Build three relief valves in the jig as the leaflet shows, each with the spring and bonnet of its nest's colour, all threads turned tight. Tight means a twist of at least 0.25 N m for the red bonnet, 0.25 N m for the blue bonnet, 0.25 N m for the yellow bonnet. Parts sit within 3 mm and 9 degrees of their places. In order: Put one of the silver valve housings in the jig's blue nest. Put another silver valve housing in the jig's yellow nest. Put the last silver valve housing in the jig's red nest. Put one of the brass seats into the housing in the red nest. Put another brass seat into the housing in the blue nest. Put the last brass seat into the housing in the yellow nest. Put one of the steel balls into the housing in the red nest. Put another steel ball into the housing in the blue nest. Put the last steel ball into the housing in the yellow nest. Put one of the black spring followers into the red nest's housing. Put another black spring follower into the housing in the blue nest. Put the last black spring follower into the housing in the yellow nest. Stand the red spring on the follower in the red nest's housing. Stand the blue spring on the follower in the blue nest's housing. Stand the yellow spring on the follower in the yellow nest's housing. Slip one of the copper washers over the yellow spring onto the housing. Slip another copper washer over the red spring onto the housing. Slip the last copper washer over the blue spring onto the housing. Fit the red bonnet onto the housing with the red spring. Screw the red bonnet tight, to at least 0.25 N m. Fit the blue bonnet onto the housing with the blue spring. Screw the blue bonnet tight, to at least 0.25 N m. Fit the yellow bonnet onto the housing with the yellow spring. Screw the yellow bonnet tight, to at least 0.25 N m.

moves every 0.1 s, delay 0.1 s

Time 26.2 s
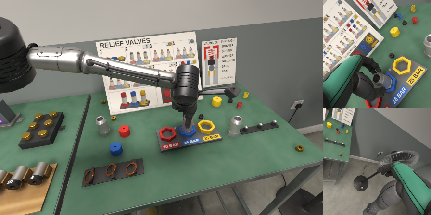C538 R636517252499600501529500596096t515488623i521606624m504606625r487607622l472604602e621541187 L516588346501600502489502401042t515482625i524425626m507425626r490458558l478459552e430518310 E518530

Lt500501500r500501505l500501503
L502499500500501500500t500501500i500499500m500499500l500500503
L511493500500508500500t500503500i500497500m500496500r500500504l500500502e504494500
L523487499500516500500m500497500r500500502
L535486499500519500500r500500502l501500502
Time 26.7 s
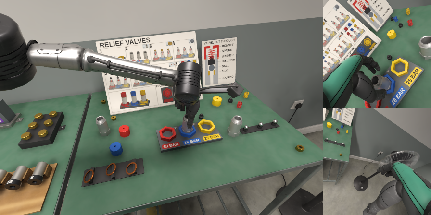C539 R636517252499600501529500596096t515488623i521606624m504606625r487607622l472604602e621541187 L519585346501600501481502402051t515486625i524420625m507420626r490460564l478460558e431516310 E518530

L543489499500519500500
L548492498500519500500e531501503
L549493498500519500500e535502502
L546495498500519500500l500501500e532505501
L541498498500519499500e526510501
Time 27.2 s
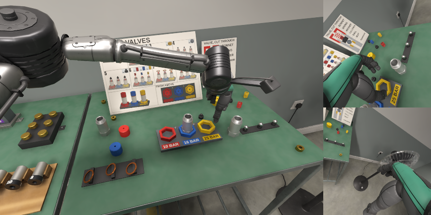C538 R636517252499600501529500596096t515488623i521606624m504606625r487607622l472604602e620541187 L543581345500600501447500415053t515488625i524419625m507419626r490459566l479460559e445517311 E518530

L532502499500519499500e522511501
L524504499500517499500
L513503500500511499500
L504501500
hold
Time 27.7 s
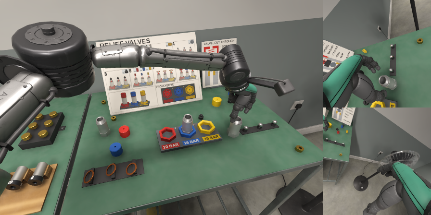C538 R636518252499600500529500596096t515488623i521606624m504606625r487607622l472604602e620541187 L557582345500600500426500433053t515488624i524419625m507419626r490459566l478461559e455522311 E518530

hold
hold
hold
L500503500
L500507500
L500512500
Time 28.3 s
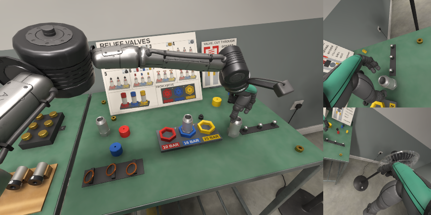C538 R636518252499600501529500596096t515488623i521606624m504606625r487607622l472604602e620541187 L557583345501600501426501433053t515488624i524419625m507419626r490459566l478461559e455522312 E518530

L500514500
L500514500
L500513500
L500509500
L500505500
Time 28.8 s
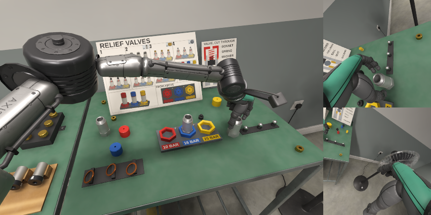C538 R636517252499600501529500596096t515488623i521606624m504606625r487607622l472604602e620541187 L557590345501600501426501433053t515488624i524419625m507419626r490459566l478461559e456526312 E518530

hold
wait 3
L500500500t500497500i500503500m500503500
L499501500t500495500i500505500m500505500
Li500505500m500506500
Lt500495500i500505500m500506500
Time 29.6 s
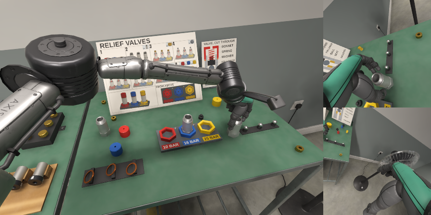C538 R636517252499600501529500596096t515488623i521606624m504606625r487607622l472604602e620541187 L557591345501600501426501433046t515485625i524423626m507423626r490459566l478461559e456527312 E518530

Lt500496500i500506500m500506500
Lt500496500i500505500m500506500
Lt500496500i500506500m500506500
Lt500495500i500506500m500506500
Lt500495500i500506500m500500499
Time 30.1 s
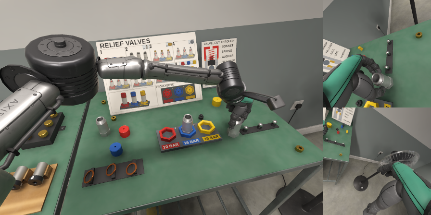C538 R636517252499600501529500596096t515488623i521606624m504606625r487607622l472604602e620541187 L557591345501600501426501433032t515479625i524431626m507432626r490459566l478461559e456527312 E518530

Lt500498499i499501499m500502499
L500500499t501491498i499504499m500505498r500500499
Lt502484496i499508498m499509497r500500497l501499498
Lt502480495i499510498m499510497
L500499500i498510497r500500497l501499497
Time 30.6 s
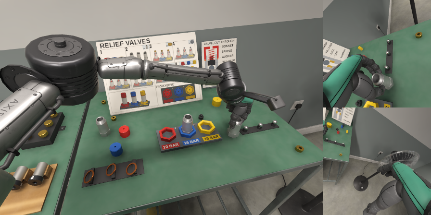C538 R636517252499600501529500596096t515488623i521606624m504606625r487607622l472604602e620541187 L557591345501600501426501433028t515476624i524433626m506433625r490459564l479461558e456527312 E518530

L499497500t502480495i498511497m500510497r500500497
L496486501500496500500t501486497i499508498m500507498l500500498e498489499
L490474503500492500500r500500497l500500498e493481498
L478471505500491500500t501485497l500500498
L467475507500491500500t501482496i499509498m500508497r500499497l500499498
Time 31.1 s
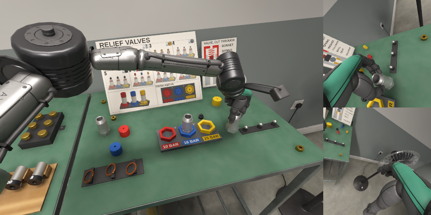C538 R636517252499600501529500596096t515488623i521606624m504606625r487607622l472604602e620541187 L554584345501600501431501427028t515477624i524433626m506434625r490459560l479460554e454522312 E518530

L461486509500491501500t501480495i498510497m500509496l500499498
L462495509500491501500i498511497r500499498l500499498
L469505507500491500500e479498499
L479510505500491500500m500509497r499499499l500499499e487499499
L489508502e496501500
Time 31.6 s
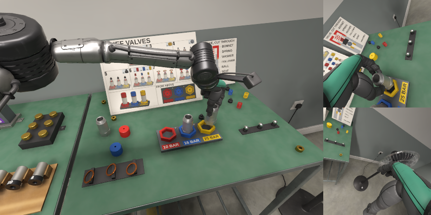C538 R636517252499600501529500596096t515488623i521606624m504606625r487607622l472604602e621541187 L536581350501600501445501417027t515476624i524434626m506434625r490458557l478459552e439518311 E518530

hold
L500499500
hold
hold
L500502500500500501500
L500504500500501501500
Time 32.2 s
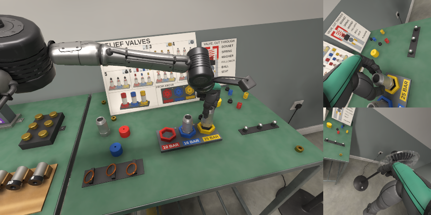C538 R637518252499600501529500596096t515488623i521606624m504606625r487607622l472604602e620542187 L534583350500600501447501415027t515476624i524433626m506434625r490458556l478458551e438519311 E518530

L500504499
L500503499
L500504500
L500505500
L500507500
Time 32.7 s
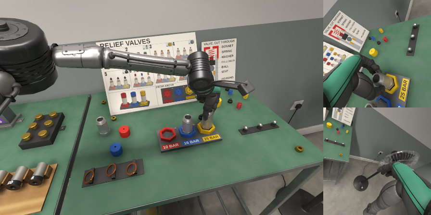C538 R637518252499600501529500596096t515488623i521606624m504606625r487607622l472604602e620542187 L534585350499600501447500416027t515476624i524433626m506434625r490458556l478458551e438520312 E518530

L500508499
L500506500
L500503500
hold
hold
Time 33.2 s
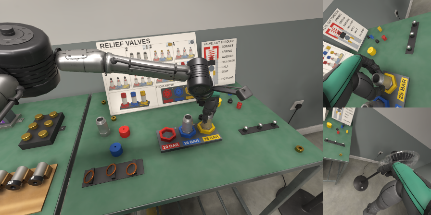C538 R637518252499600501529500596096t515488623i521606624m504606625r487607622l472604602e620542187 L534589350499600501446500416027t515476624i524434626m506434625r490458556l478458551e439522312 E518530

Lt501485497i499508498m500507498r500499499
Lt500495499i500503499m500502499r500499500
Lt500501500i500499500m500499500r500501500
Lt500501500i500499500m500499500r500501500
Lt500501500i500498500m500498500
Lt500502500i500498500m500498500
Lt500505500i500493500m500493500r500500502l500501501
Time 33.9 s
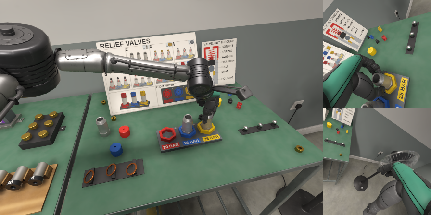C538 R637518252499600501529500596096t515488623i521606624m504606625r487607622l472604602e620542188 L534588350500600501446500416032t515479625i524431626m507432626r490458556l478458551e439521312 E518530

Lt500508500i500491500m500490500r500501504l500500503
Lt500505500r500501503l500501504
Lr500501506
L499497500500501500500l501503504
L498484500500507500500t500503500i499497500m500497500r500500504l501502503
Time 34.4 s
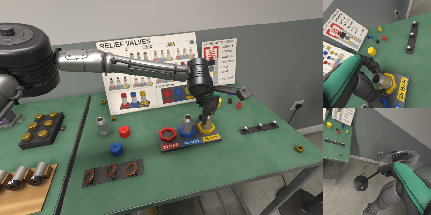C538 R637518252499600501529500596096t515488623i521606624m504606625r487607622l472604602e620542187 L534588350499600501446500416048t515485625i524422626m507421626r490460562l478459555e439521312 E518530

L495472500500514500500r500500502l501501503e485489496
L482468500499517500500t500502500r500500502
L467471500499517500500i500499500
L455479500500517500500l500500501
L448490500500517500500
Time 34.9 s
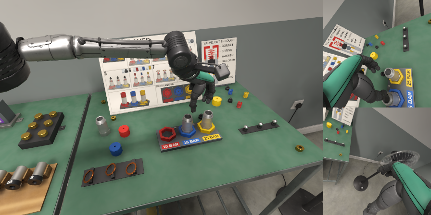C538 R636517252499600501529500596096t515488623i521606624m504606625r487607622l472604602e620541187 L524574350499600501426500433054t515488625i523419626m507419626r490460566l479461559e427518309 E518530

L445497500499517500500e450513481
L444501500499518500500e454512478
L444502500499518500500
L445504500499517500500
L445505500499517500500
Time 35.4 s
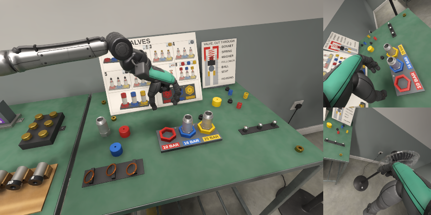C538 R637518252499600501529500596096t515488623i521606624m504606625r487607622l472604602e621541188 L494573350500600502408501460054t515488625i523419626m507419626r490460566l478461560e402524299 E518530

L444506500499517500500
L444506500499518501500
L444506500499518501500
L445507500499517500500
L446507500499517500500
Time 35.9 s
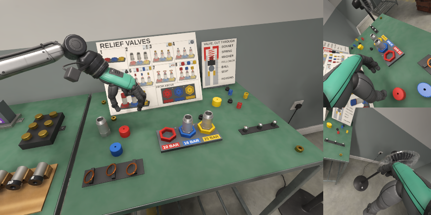C538 R637518252499600501529500596096t515488623i521606624m504606625r487607622l472604602e621541188 L464576350501600502400501492054t515488625i523419626m507419626r490460566l478461560e388532287 E518530

L449508500499517501500
L455509500499518501500e497498497
L465511500499518501500e502499502
L475511500499516501500e504500506
L487508500499510501500e504502505
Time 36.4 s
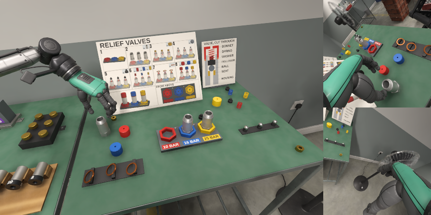C538 R636517252499600501529500596096t515488623i521606624m504606625r487607622l472604602e621541188 L441581350501600501403501524054t515488625i523419626m507419626r490460566l478461560e385533283 E518530

Le502502503
hold
hold
L501504500
L502508500500501501500
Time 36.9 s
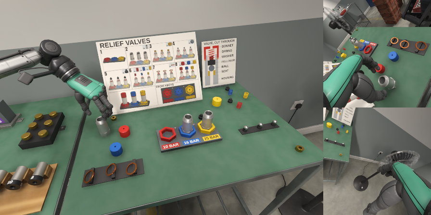C538 R636517252499600501529500596096t515488623i521606624m504606625r487607622l472604602e621541188 L439582350501600501404500530054t515488625i523419626m507419626r490460566l478461560e386534284 E518530

L501511500
L500513500
L500514500
L500513500
L500509500
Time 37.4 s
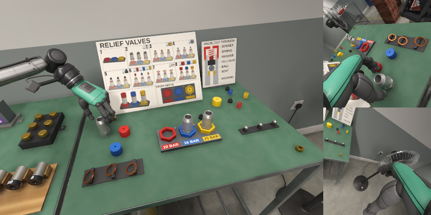C538 R636517252499600501529500596096t515488623i521606624m504606625r487607622l472604602e621541187 L439589350500600501405499530054t515488625i523419626m507419626r490460566l478461560e386535285 E518530

L500505500
hold
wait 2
L500500499t500495500i500505500m500506500
hold
Lt500495500i500505500m500506500
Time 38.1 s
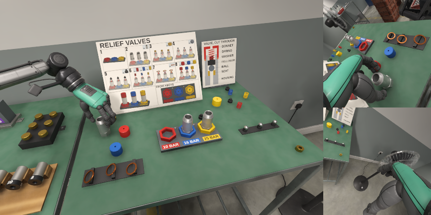C538 R636517252499600501529500596096t515488623i521606624m504606625r487607622l472604602e621541187 L439591350500600501405499530052t515487625i523420626m507420626r490460566l478461560e386535285 E518530

L500500500t500496500i500506500m500506500
Lt500496500i500506500m500506500
Lt500496500i500506500m500506500
Lt500495500i500506500m500506500
Lt500495500i500506500m500501500
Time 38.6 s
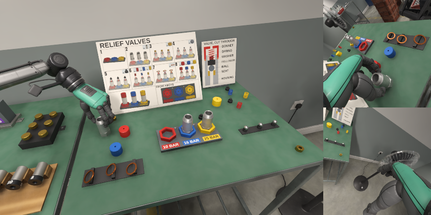C538 R636517252499600501529500596096t515488623i521606624m504606625r487607622l472604602e621541187 L439591350500600501405499530035t515480625i523430626m507430626r490460566l478461560e386535285 E518530

Lt500495500i500506500
Lt501495499i500503499m500504499
Lt501488497i499506497m499508497r500500497l501499498
Lt502485496i499508497m499509497
Lm500507498r500500497l501500497
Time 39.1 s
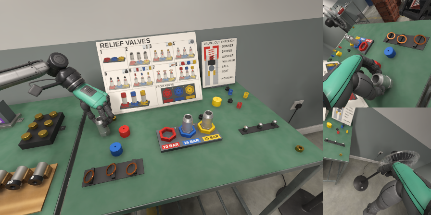C538 R636517252499600501529500596096t515488623i521606624m504606625r487607622l472604602e621541187 L439591350500600501405499530029t515477625i524433626m506433626r490460565l479461559e386535285 E518530

Lt501485496i499509498m500508498r500500497l500500498
Lr500500497l500500498
Lt501485496r500500497l500500498
Lt501484496m500508497r500500497l501499498
L500499500t501483496l501499498
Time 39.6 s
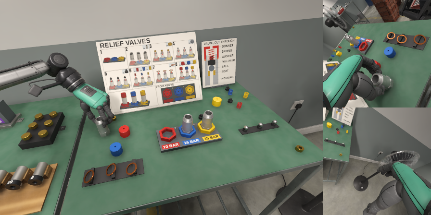C538 R636517252499600501529500596096t515488623i521606624m504606625r487607622l472604602e621541187 L439591350500600501405499530027t515476624i524434625m506434626r490460561l479460555e386535285 E518530

Li498509498r500499497l500499498
Lm500509497l500500498
Lt501482496l500499498
Li499510497r500499499
L503492499500501500500t501481495l500499499
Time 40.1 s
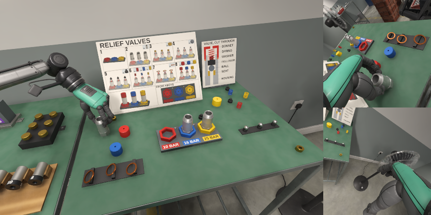C538 R636517252499600501529500596096t515488623i521606624m504606625r487607622l472604602e621541187 L439591350500600501405499530027t515476624i524434626m506434626r490459557l479459552e386535285 E518530

L507479499500505500500r500499499
L517472498500507500500t501480495i498510497m500510496r499499499
L530472496500508500500t501479494r499498499e511490513
L541478494500508500500e514488515
L547485493500508500500
